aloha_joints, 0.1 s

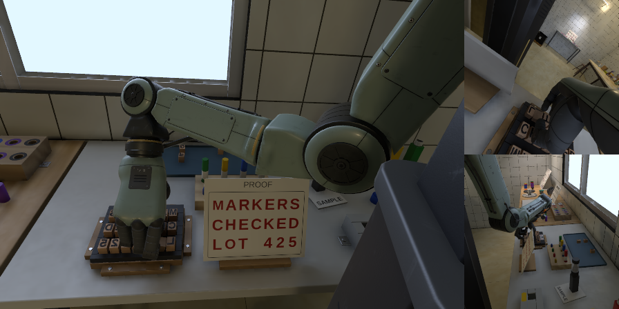R joints -75 10 83 33 -110 -114, 82 384 39, 0 0 -100, -96 -27 0, 10, tips 23 36 129, 24 76 130, 8 53 90, -13 48 80. Torso joints 730. Base. Camera -239 199 470, 83 14 -54, 22 -97 8
[-1.316, 0.176, 1.443, 0.582, -1.919, -1.984, 0.08, 0.023, 0.036, 0.129, 0.024, 0.076, 0.130, 0.008, 0.053, 0.090, -0.013, 0.048, 0.080, 0.730, 0.000, 0.000, 0.000]

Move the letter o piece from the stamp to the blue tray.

[-1.316, 0.175, 1.443, 0.582, -1.918, -1.984, 0.05, 0.023, 0.039, 0.129, 0.024, 0.073, 0.130, 0.007, 0.053, 0.090, -0.013, 0.048, 0.080, 0.730, 0.000, 0.000, 0.000]
